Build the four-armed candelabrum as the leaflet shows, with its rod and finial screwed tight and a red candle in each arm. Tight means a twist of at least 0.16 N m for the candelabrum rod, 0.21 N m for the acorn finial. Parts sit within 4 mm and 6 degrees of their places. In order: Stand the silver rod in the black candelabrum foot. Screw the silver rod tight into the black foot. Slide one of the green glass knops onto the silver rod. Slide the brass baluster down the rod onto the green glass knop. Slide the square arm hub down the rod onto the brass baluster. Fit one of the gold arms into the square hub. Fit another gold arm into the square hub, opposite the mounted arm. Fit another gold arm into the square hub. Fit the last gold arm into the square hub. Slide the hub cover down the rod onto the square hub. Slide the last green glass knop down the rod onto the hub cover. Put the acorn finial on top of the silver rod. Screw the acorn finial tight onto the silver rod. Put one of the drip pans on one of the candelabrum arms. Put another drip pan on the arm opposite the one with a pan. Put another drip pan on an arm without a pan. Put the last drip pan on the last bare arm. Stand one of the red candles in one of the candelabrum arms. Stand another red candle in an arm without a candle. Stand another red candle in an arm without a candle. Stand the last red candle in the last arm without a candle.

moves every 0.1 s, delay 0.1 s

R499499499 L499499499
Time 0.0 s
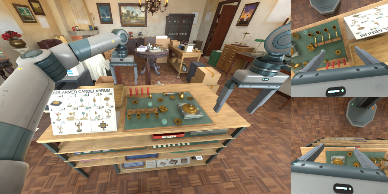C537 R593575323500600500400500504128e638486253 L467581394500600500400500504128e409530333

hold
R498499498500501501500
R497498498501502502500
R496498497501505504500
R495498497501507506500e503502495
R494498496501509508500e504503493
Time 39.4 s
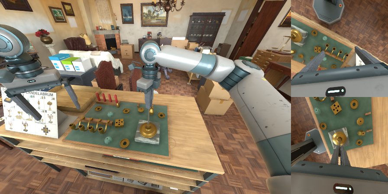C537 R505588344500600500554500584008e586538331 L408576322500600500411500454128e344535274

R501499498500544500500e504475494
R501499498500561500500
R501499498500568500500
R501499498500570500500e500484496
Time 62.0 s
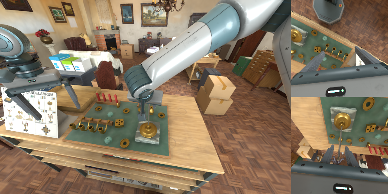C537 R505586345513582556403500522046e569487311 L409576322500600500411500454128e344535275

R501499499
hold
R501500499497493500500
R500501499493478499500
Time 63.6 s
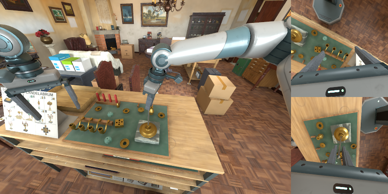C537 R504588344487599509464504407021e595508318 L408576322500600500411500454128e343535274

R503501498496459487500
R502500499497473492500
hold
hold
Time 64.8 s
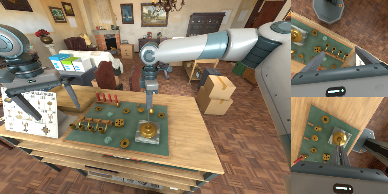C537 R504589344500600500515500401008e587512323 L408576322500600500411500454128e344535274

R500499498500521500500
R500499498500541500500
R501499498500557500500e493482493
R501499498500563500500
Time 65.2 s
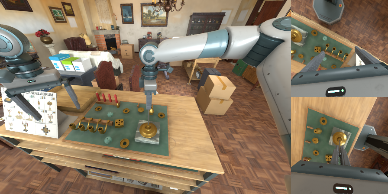C537 R504589344500600500497500400008e586510322 L408576322500600500411500454128e343535274

R502499498500565500500
R502499498500566500500e490479490
R502499497500566500500
R501499497500566500500e486476488
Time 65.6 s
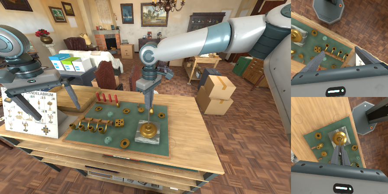C537 R504589344500600500431500427008e584503319 L408577322500600500411500454128e344535274

R500499498500566500500
R500500498500566500500e484476488
R500499498500566500500
R500500498500565500500e481476486
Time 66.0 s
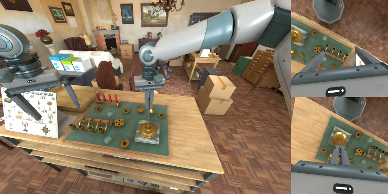C537 R504589344500600500400500494008e580495315 L408576322500600500411500454128e343535274

R500500498500566500500
R501500499500566500500
R501499499500566500500e476476483
R501499500500562499500
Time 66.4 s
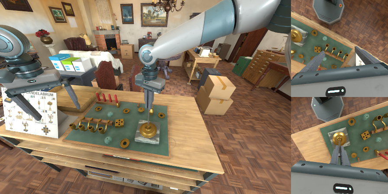C537 R504589344500600500423500564008e575487310 L408576322500600500411500454128e344535274

R502499500500545499500
R502499499500525499500
hold
hold
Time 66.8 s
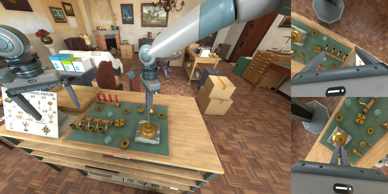C537 R504589344500600500469500595008e569480305 L409577322500600500411500454128e344535275

hold
hold
R502499499500500500538
hold
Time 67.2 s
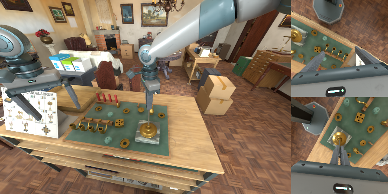C537 R504589344500600500471500596009e568480305 L409576322500600500411500454128e344535274

hold
hold
R501501499503496495500e492503503
R501502499507489488500e477500501
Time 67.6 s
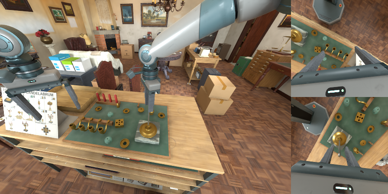C537 R505589344500600500471500596046e569480305 L409576322500600500411500454128e344535274

R502504499512482481500
R501504499515477477500
R502505500516475476500
R502508500515474476500e445495488
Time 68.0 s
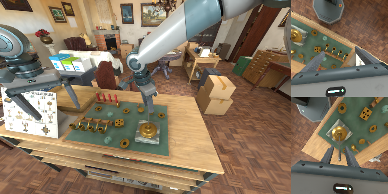C537 R505590344516598512455497589046e558478303 L408576322500600500411500454128e344535274

R503515500514473478500e459507500
R503522500512472482500e474518513
R502530501510472487500e488526524
R501537501508472491500e495530528
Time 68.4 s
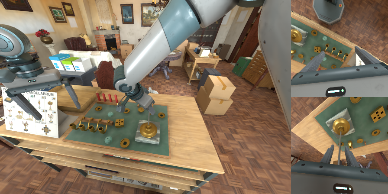C537 R506596345533586538427499568046e544478301 L409576322500600500411500454128e344535275

R500546500505471495500e507541538
R500555499503469498500e520554547
R499557499501471500500e528561549
R499553499501476501500e529565546
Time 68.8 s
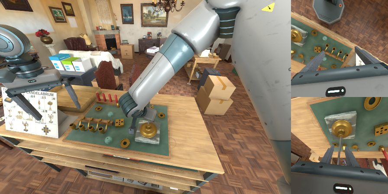C537 R506612345524582552408501540046e545490312 L409576322500600500411500454128e344535275

R500544499501484501500e526563538
R500535498e518554529
R500525498
hold
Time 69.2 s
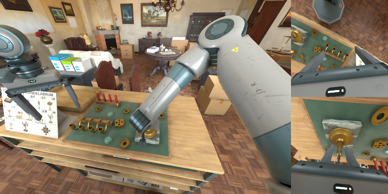C537 R505627345513582556403500523046e553510325 L409577322500600500411500454128e344535274

R500505499500500500500
R501501499
hold
hold
hold
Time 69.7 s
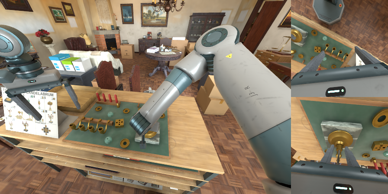C537 R505629345513582556403500522046e554515328 L409577322500600500411500454128e344535274

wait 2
R501495499
R501478499
R501458499
R501443499e517456479
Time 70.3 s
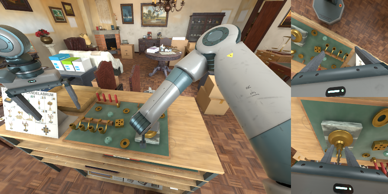C537 R505628345513582556403500522046e555514327 L409577322500600500411500454128e344535274

R501437498e517452474
R501436498
R500435498
R500435499
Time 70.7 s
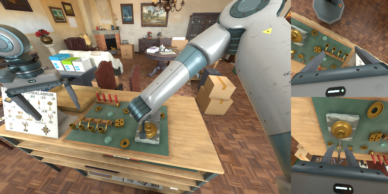C537 R505608345513582556403500522046e560499320 L409576322500600500411500454128e344535275

R501439500
R501456499e513476480
hold
hold
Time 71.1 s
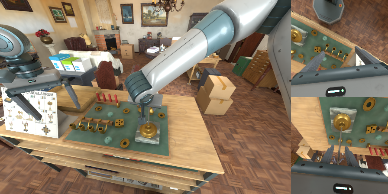C537 R505589345513582556403500522046e568487311 L409576322500600500411500454128e344535275

hold
hold
hold
hold
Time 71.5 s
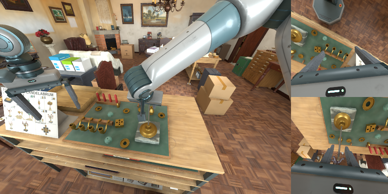C537 R505587345513582556403500522046e568485310 L409576322500600500411500454128e344535274

R501499499500500500475
R501499499
hold
hold
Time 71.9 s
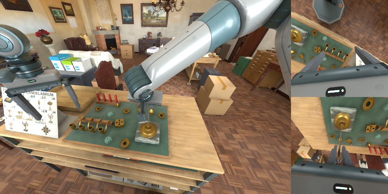C537 R505587345513582556403500522021e568485310 L409576322500600500411500454128e344535275

R501499499500498500500
R500500499495485499500
R500501498490470498500
R500501498487458497500
R501502498486453496500e560524504
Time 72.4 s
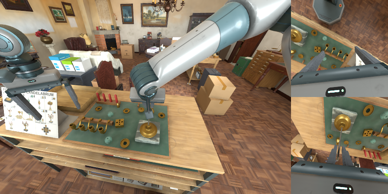C537 R505587345504585552400503503021e574487310 L409576322500600500411500454128e344535275

R500501498486453496500
R499501498486453495500
R498500498487453493500
R499501497488453491500
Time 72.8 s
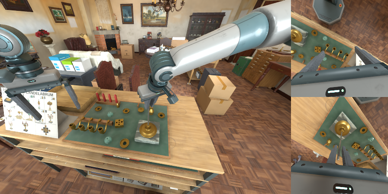C537 R504588344486593534413504451021e592495312 L408576322500600500411500454128e343535274

R501502497490452490500
R501502497491452488500e497524516
R502501497492452487500
R501501497493452486500
